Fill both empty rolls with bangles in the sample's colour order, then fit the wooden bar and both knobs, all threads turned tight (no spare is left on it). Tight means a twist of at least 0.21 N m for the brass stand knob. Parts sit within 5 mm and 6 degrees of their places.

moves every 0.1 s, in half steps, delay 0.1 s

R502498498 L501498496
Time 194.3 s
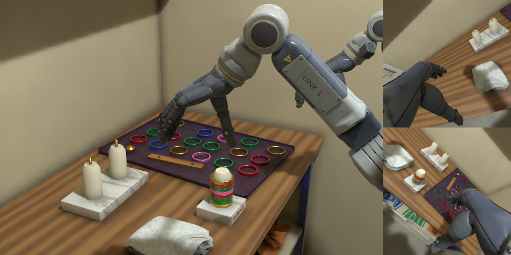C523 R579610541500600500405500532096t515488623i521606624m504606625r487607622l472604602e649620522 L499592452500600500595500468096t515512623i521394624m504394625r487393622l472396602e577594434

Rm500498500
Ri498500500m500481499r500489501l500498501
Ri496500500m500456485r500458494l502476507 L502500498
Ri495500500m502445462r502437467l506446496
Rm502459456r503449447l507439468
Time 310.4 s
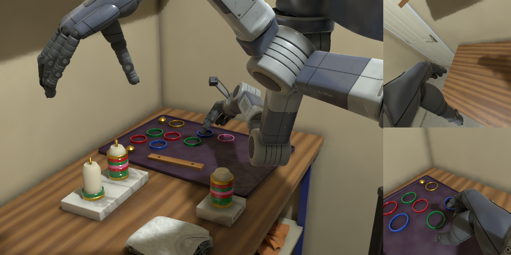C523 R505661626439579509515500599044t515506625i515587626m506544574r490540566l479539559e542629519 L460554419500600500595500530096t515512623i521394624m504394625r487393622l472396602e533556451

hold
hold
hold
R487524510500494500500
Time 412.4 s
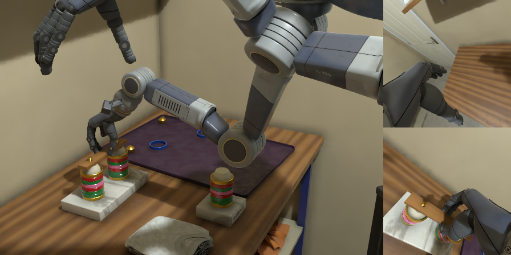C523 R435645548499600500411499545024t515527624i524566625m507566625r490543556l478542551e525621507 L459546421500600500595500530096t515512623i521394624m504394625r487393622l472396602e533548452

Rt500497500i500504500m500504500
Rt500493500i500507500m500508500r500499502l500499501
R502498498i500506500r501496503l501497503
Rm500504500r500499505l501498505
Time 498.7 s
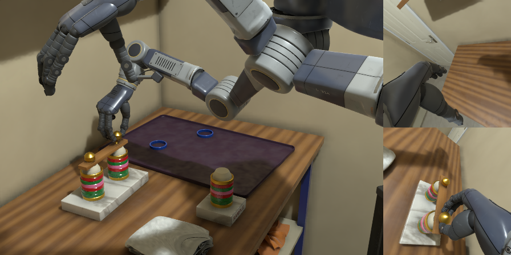C523 R442640562500600499431500428020t515529624i524564625m506563624r490543556l478542551e519606543 L459554421500600500595500530096t515512623i521394624m504394625r487393622l472396602e533556452

R501492496
R499494496
R501496496
R503500496
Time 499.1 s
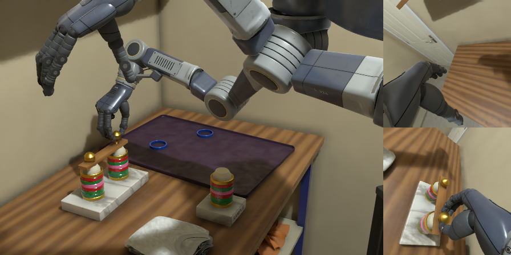C523 R441640562501600499431500428020t515529624i524564625m507564625r490543556l478542551e518606543 L459554421500600500595500530096t515512623i521394624m504394625r487393622l472396602e533556452

R504504498
R502506500
R502508500
R504508498
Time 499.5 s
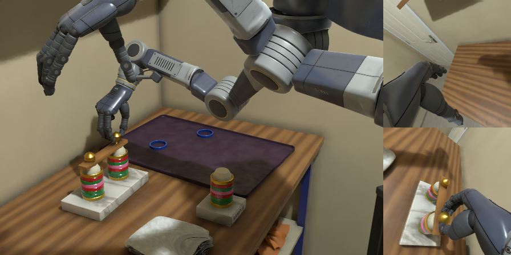C523 R441641562501600499431500428020t515529624i524564625m507564625r490543556l478542551e519606543 L459554421500600500595500530096t515512623i521394624m504394625r487393622l472396602e533556452

R504502498
hold
hold
hold
R504496498500514500500
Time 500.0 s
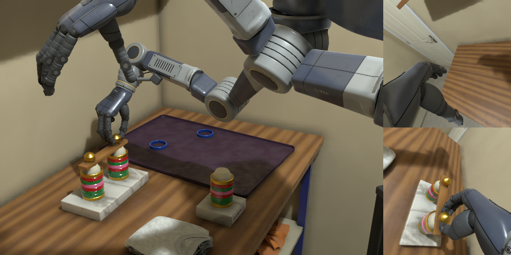C523 R441642562501600499431500428020t515529624i524564625m507564625r490543556l478542551e519607543 L459554421500600500595500530096t515512623i521394624m504394625r487393622l472396602e533556452

R504496498500536500500t501513497
R504496499502566500500t502512497m499494498
R504496499502592500500
R504496499502604502500i499493498
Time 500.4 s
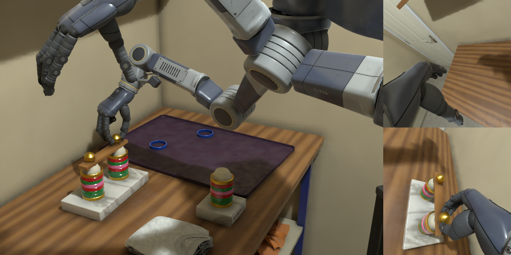C523 R441642562501600500413501450020t514529624i524564625m506564625r490543556l478542551e523613538 L459554421500600500595500530096t515512623i521394624m504394625r487393622l472396602e533556452

R502496500500608502500
R502498498500608500500e514532452
R502498500500606500500
R502496500502606500500
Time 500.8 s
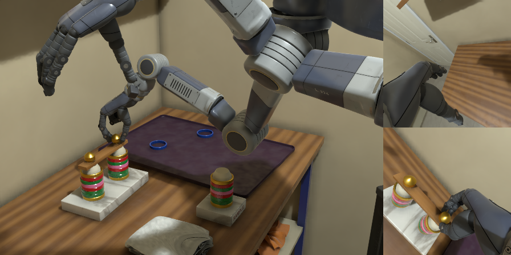C523 R441642561501600500404501528020t515529624i524565625m506564625r490543556l478542551e529623526 L459554420500600500595500530096t515512623i521394624m504394625r487393622l472396602e533556452

R502496500502608500500
R502496500502608500500
R502496502502608500500e436474500
R502496502502608500500
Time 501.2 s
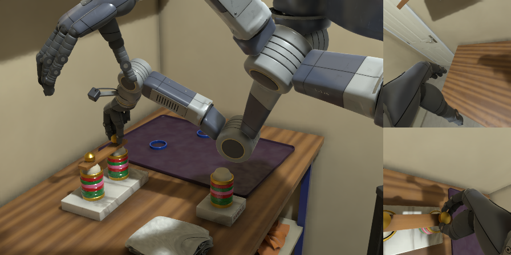C523 R441642561500600499454501589020t515529624i524565625m506564625r490543556l478542551e523624520 L459554421500600500595500530096t515512623i521394624m504394625r487393622l472396602e533556452

R502496502500608498500
R502496502500608498500
R504496501502604498500
R504496499502578498500
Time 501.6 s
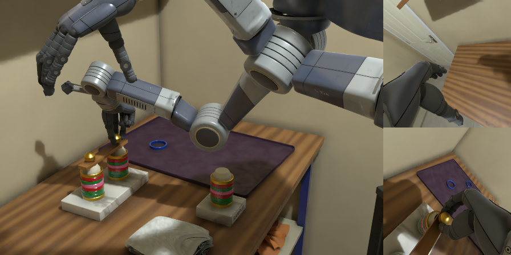C523 R441642562500600499534501594020t514528624i524563625m506564625r490543556l478542551e505614519 L459554421500600500595500530096t515512623i521394624m504394625r487393622l472396602e533556452

R504496499500548500500
R506496499498524500500
hold
hold
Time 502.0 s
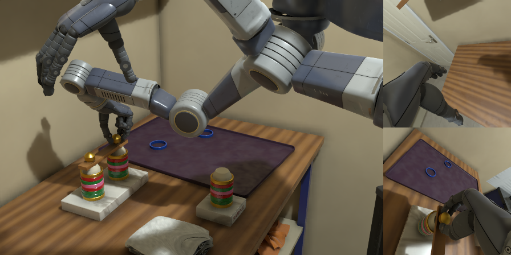C523 R441642562500600500569500572020t514528624i524563625m506564625r490543556l478542551e496606518 L459554421500600500595500530096t515512623i521394624m504394625r487393622l472396602e533556452

hold
R504496499500498500500t502507498i499497499m500498499
R504498499500494500500t499500500i500499500m500499500
R504498499500486500500t500498500i500501500m500502500
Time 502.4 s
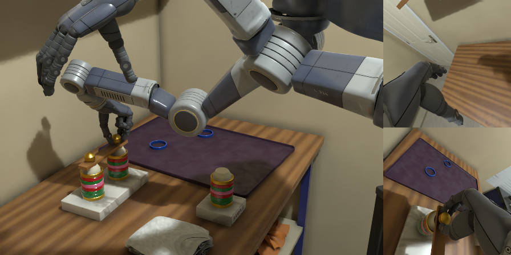C523 R441642562500600500568500573021t514528624i524564625m506564625r490543556l478542551e496606518 L459554421500600500595500530096t515512623i521394624m504394625r487393622l472396602e533556452

R504496499500472500500t500498500i500503500m500503500
R502498500500438500500t500498500i500504500m500504500e548540510
R502500500500408500500
R504500498500396500500t500499500
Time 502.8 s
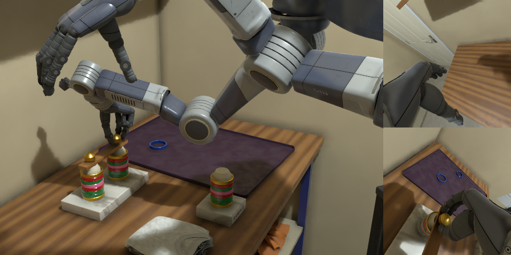C523 R441642562500600500539500592028t514524624i524567625m506567625r490543556l478542551e502611519 L459554421500600500595500530096t515512623i521394624m504394625r487393622l472396602e533556452

R506498497500392500500
R504498498500392500500
R502498498498392500500r500500501l500500501e568528509
R502498498498392502500t501500500r500500503l501498503
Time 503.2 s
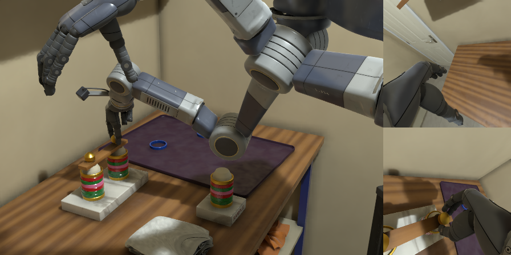C523 R441642562501600500459501591029t514524624i524568625m506568625r490543556l478542551e520622520 L459554421500600500595500530096t515512623i521394624m504394625r487393622l472396602e533556452

R502498500498392502500i500501500r500499504l501497504
R504498499500392502500t501501500m501501500r500498507l501498505
R504498499500392502500l500499504
R502498500498392500500r500499505l500500503e496466559
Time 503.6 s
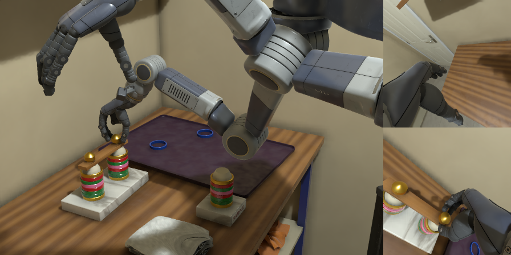C523 R441642561501600501405501531029t515524624i524569625m506569625r490541562l479539556e529624524 L459554421500600500595500530096t515512623i521394624m504394625r487393622l472396602e533556452

R502498502498392500500r500500502
R502498502498392500500r500500502l501500502
R502498500496396501500t500504500i500496500m500495500
R502496498496426501500t500505500i500495500
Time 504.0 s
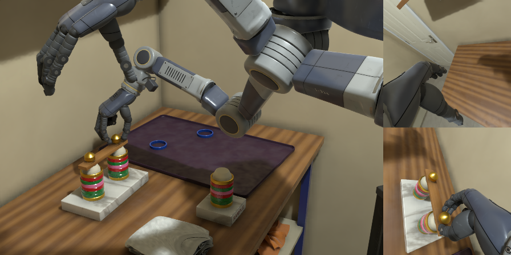C523 R441642562501600501412501452029t515525624i524569625m507569625r490540566l479539559e525615537 L459554421500600500595500530096t515512623i521394624m504394625r487393622l472396602e533556452

R504494498498458500500i500495500m500495500
R506496497500480500500t500504499i499498499m500499499r500500499
R504496498500492500500t501510497i499496498m500497498r500500497l500500498
Rt501514496i499494498m499494497
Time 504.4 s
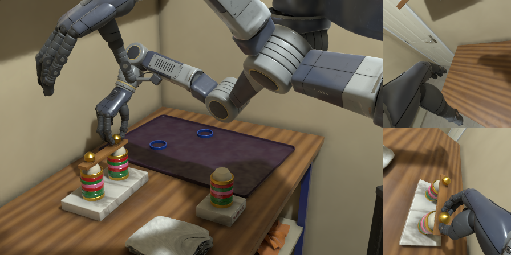C523 R441642562501600500430500428022t515528624i524566625m506565625r490540566l479539559e519607543 L459554421500600500595500530096t515512623i521394624m504394625r487393622l472396602e533556452

R504496498500504500500r500500497l501500497
R504496498500516502500i499493499r500500497l501501497
R502496498500530502500m500494498r500500497
R502498498500560500500t502513496r500500497l500500498
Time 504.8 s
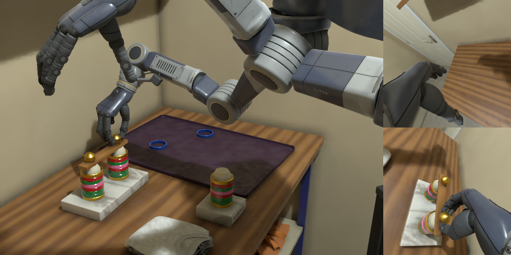C523 R441642562500600500425500434021t514529624i524565625m506565625r490540562l479539556e520608542 L459554421500600500595500530096t515512623i521394624m504394625r487393622l472396602e533556452

R502498498502592500500r500500497l500500498
R502496500502606500500
R502496500500608500500i499494498r500501497l500501498e528544448
R502498498500608500500
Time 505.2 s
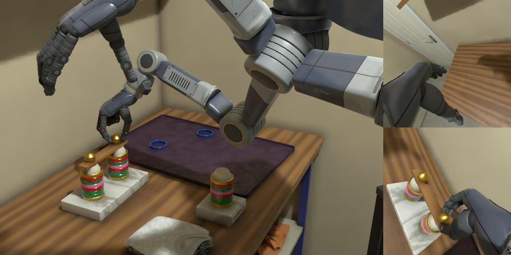C523 R441642562501600500400501497020t515529624i524565626m506564625r490540559l479540553e528619532 L459554421500600500595500530096t515512623i521394624m504394625r487393622l472396602e533556452

R502498498500608500500
R502496498502608500500r499501499l500501499
R502496500502608500500
R502496500502608500500e449484493
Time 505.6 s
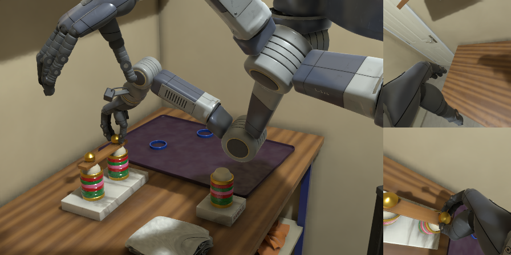C523 R441642561500600499429501571020t515529624i524565625m506564625r490542557l478541552e528625522 L459554421500600500595500530096t515512623i521394624m504394625r487393622l472396602e533556452

R502496500502608498500r500501499l500501499
R502496500500608498500
R502496502500608498500
R502496502500608498500
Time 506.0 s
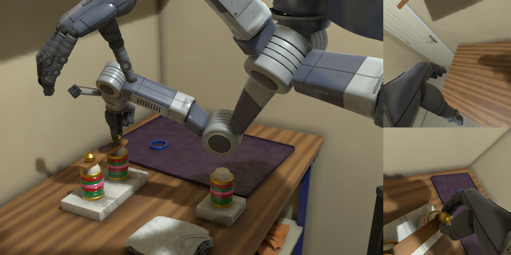C523 R441642561500600499504501600020t514529624i524564625m506564625r490542556l478542551e515620520 L459554421500600500595500530096t515512623i521394624m504394625r487393622l472396602e533556452

R502496500502604498500
R502496500502578498500
R504494499500548498500
R504494499498524498500
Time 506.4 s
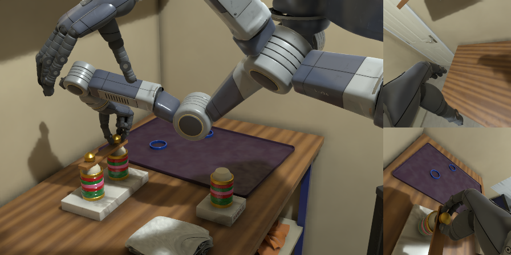C523 R441642562500600501564499577020t513528624i524564625m506564625r490542556l478542551e498608518 L459554420500600500595500530096t515512623i521394624m504394625r487393622l472396602e533556452

hold
hold
R504496498500498500500t503511498i499497499m500496499
R504496499500496500500t501504500i500499500m500499500
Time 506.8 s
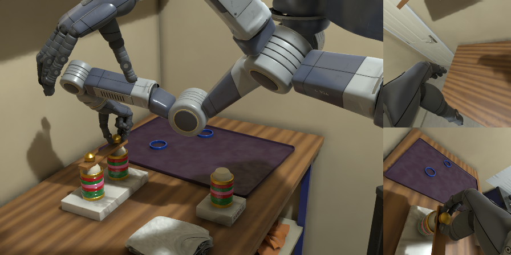C523 R441642562500600500569500572020t513528624i524564625m506564625r490542556l478542551e496605518 L459554421500600500595500530096t515512623i521394624m504394625r487393622l472396602e533556452

R504496499498486500500t500499500i500501500m500501500e509506509
R504498499498470500500t500498500i500502500m500502500
R504498499500438498500t500498500i500503500m500503500
R504498498500408498500i500502500m500502500
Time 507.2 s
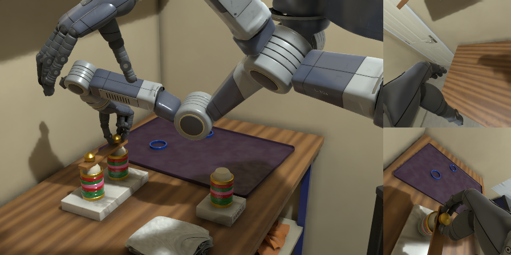C523 R441642562500600500555500584025t513526624i524565625m506566625r490542556l478542551e499608519 L459554421500600500595500530096t515512623i521394624m504394625r487393622l472396602e533556452

R506500497498396500500t500500499
R506498497498392500500e584550509
R504498498500392500500m500501500r500500501l500500501
R502498498500392500500
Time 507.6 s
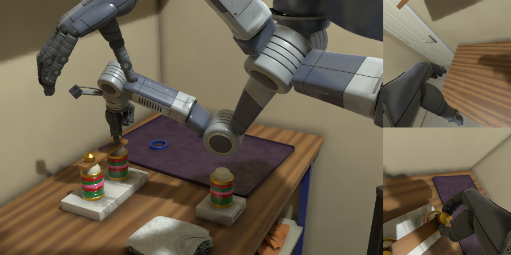C523 R441642562501600500478501598027t514525624i524567625m506567625r490542556l478542551e516621521 L459554421500600500595500530096t515512623i521394624m504394625r487393622l472396602e533556452

R502500498498392502500i500501500r500498503l500499501
R502500498498392502500t501500501r500498506l501498503e543504521
R502498500498392502500i500502500r500500505l501498506
R504496501498392502500r500500503
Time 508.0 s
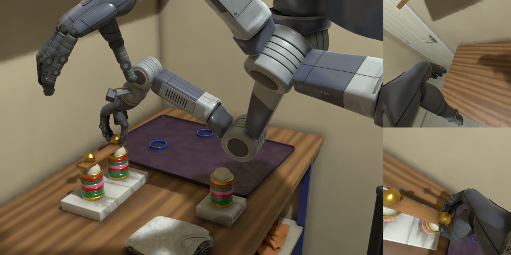C523 R441642561501600500414501550028t514525624i524568625m506568625r490540560l478541553e528625523 L459554421500600500595500530096t515512623i521394624m504394625r487393622l472396602e533556452

R504498499498392500500t501500500r500500502
R502498500498392500500r500500502l500500502
R502498500498392500500r500500502
R502496500498396502500t500504500i500497500m500496500r500499503l501499502
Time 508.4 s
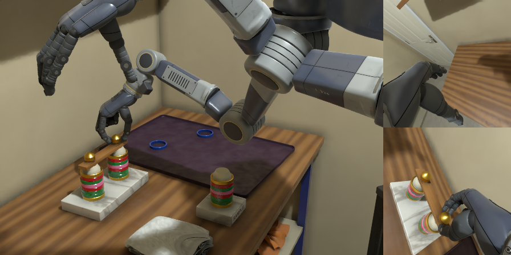C523 R441642562501600501404501471028t515525624i524569625m506568625r490541564l478540558e527619533 L459554421500600500595500530096t515512623i521394624m504394625r487393622l472396602e533556452

R502494498496426502500t500505500i500496500m500495500r500499502
R504494498498458500500
R504496498500480500500t500501500i500501501m501500500
R504498498500492500500t500506499i499499500m500497499r500500499l500500499
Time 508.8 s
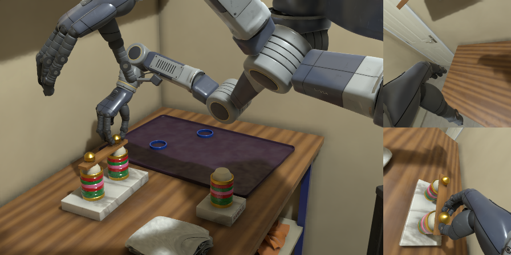C523 R441642562500600500429500429023t515528625i524566625m506565626r490540566l479539560e520608542 L459554421500600500595500530096t515512623i521394624m504394625r487393622l472396602e533556452

Rt501511497i499496499m500495498r500500497l500500497
R504498498500504500500t501515496i499494498m500493497
R502496498500516500500m500493497r500500497l501500497
R502496498500530500500t502514496i499493498m500491497r500500497l501501497
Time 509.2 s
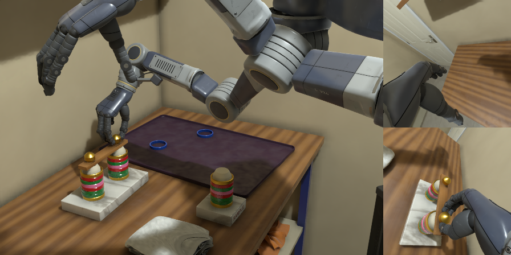C523 R441642562500600500429500430021t515529624i523566625m506565625r490540563l479539557e519607542 L459554421500600500595500530096t515512623i521394624m504394625r487393622l472396602e533556452

R504498498500560500500e535540475
R504498498500592500500i499494499r500500497l500500498
R504498498502606500500r500501497l500500498
R502498498502608500500
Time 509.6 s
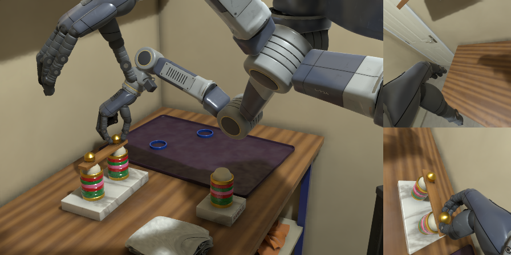C523 R441642562501600500403501476021t515529624i523566625m506564625r490540560l479540554e526616536 L459554421500600500595500530096t515512623i521394624m504394625r487393622l472396602e533556452

R502498498500608500500
R502498498500606500500r500501498l500501498
R502498498502606500500
R502498498502608500500e465498482
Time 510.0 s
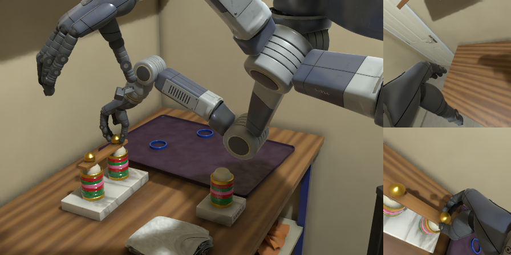C523 R441642562500600499416501554021t515529624i523565625m506564625r490541557l479540552e529624524 L459554421500600500595500530096t515512623i521394624m504394625r487393622l472396602e533556452

R502498500502608498500r499501499l500501499
R502498500502608498500
R502496500502610498500
R502496500502610498500e413450499
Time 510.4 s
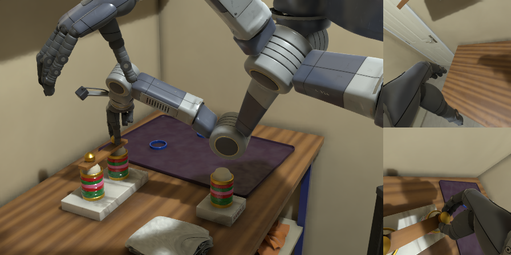C523 R441642561500600499483501599021t515529624i523565625m506564625r490542556l478541551e520622521 L459554421500600500595500530096t515512623i521394624m504394625r487393622l472396602e533556452

R502496500502608498500
R502496500502602498500
R502496500500578498500
R504496499500550498500
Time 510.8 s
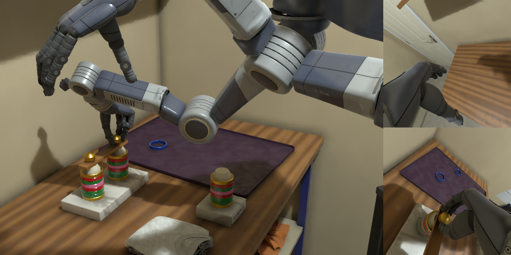C523 R441642561500600500557500582021t514528624i523565625m506564625r490542556l478542551e501611520 L459554420500600500595500530096t515512623i521394624m504394625r487393622l472396602e533556452

R504496499500524498500
hold
hold
R504496499500498500500t502512497i500497499m500495498r500501500
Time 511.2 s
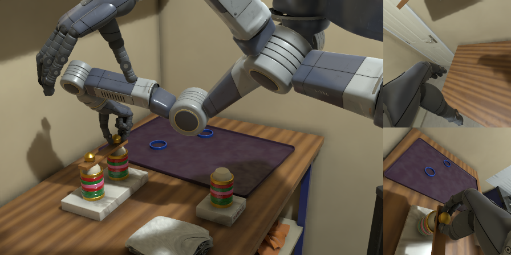C523 R441642561500600500569500572021t514528624i523565625m506564625r490542556l478542551e496605519 L459554421500600500595500530096t515512623i521394624m504394625r487393622l472396602e533556452

R504496499500494500500t501504499i500499499m500498499
R504498499500486500500t500499500i500501500m500501500r500499500
R504498499500472500500t500498500i500502500m500502500r500499500
R504498499498438500500t500497500i500503500m500503500
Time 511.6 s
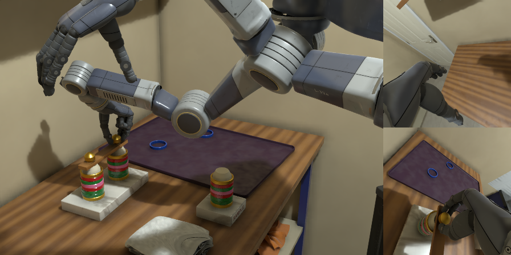C523 R441642562500600500563500578024t515526625i523566625m506565625r490542556l478542551e497607519 L459554421500600500595500530096t515512623i521394624m504394625r487393622l472396602e533556452

R504498499498408498500m500503500e572556513
R504498498500394500500
R504498498500392500500t499499500
R504498498500392500500t499500500m500501500r500499502l500499502
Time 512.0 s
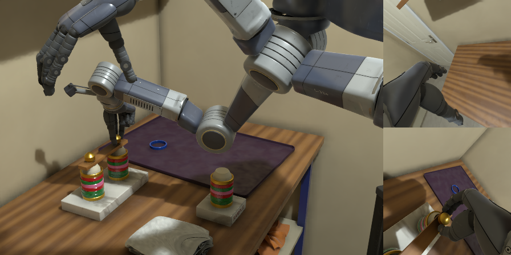C523 R441642562500600499499501600029t515524624i523568625m506568625r490542556l478542551e512618521 L459554421500600500595500530096t515512623i521394624m504394625r487393622l472396602e533556452

R502498498500392500500t500501500m500501500r500499506l501498505
R502498498500392502500l500499504e556516513
R502498500498392502500
R504498499498392500500r500500502l500500502
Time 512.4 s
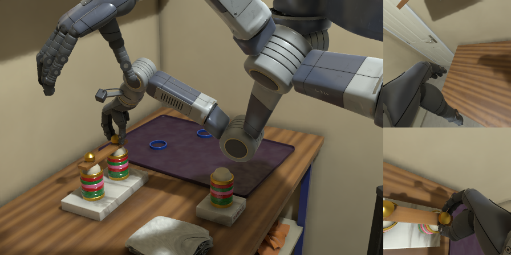C523 R441642561501600500426501567029t515525624i523568625m506569626r490541561l478540555e527625522 L459554421500600500595500530096t515512623i521394624m504394625r487393622l472396602e533556452

R502498502498392500500r500500502
R502498502498392502500r500500502
R502498502498392502500r500500502l500500502
R502498500498392500500r500500502
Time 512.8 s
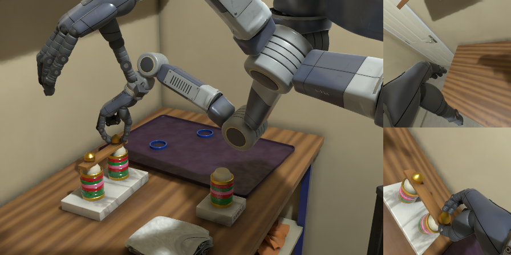C523 R441642562501600501400501491029t515525624i523568625m506569626r490541564l478540557e529621530 L459554421500600500595500530096t515512623i521394624m504394625r487393622l472396602e533556452

R502496498498398500500t500505500i500497501m500495500r500500502l501499503
R504494498496426501500e464442545
R504494498498458500500i500495500
R504496499500480500500t501504499i500499499m500499499
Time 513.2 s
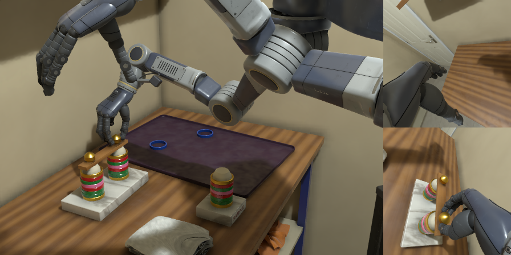C523 R441642562501600500426500433024t515527625i524566626m506566626r490540566l479539560e521609542 L459554421500600500595500530096t515512623i521394624m504394625r487393622l472396602e533556452

R504498498500492500500t501509497i499496498m500496497r500500498l500501498
Rt501514496i499494498m500494497r500500497l501500497
R504496498500504500500l501500497
R504496498500514500500t501513496i499493498m500493498r500500497l501500497
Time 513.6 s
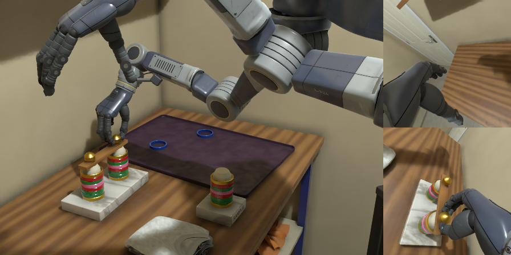C523 R441642562501600500430501428021t515529624i523566625m506565625r490540564l479539558e520607543 L459554421500600500595500530096t515512623i521394624m504394625r487393622l472396602e533556452

R504496498500530500500r500500497
R504496498500562500500l500500498
R504496499500592500500r500500497l500500498
R504496499502604502500
